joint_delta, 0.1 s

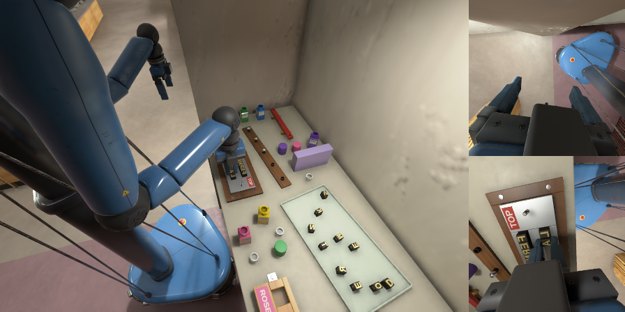R joints -18 -17 113 0 -95 128, 315 -138 41, 0 0 -100, -94 34 0, 17. L joints 27 -15 130 0 -113 -62, 299 329 143, 1 1 -100, -56 -83 -1, 94. Torso joints 845. Base. Camera 91 -536 629, 34 57 -75, 82 -57 -6

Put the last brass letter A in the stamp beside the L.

R503499495500506496483 B500500500
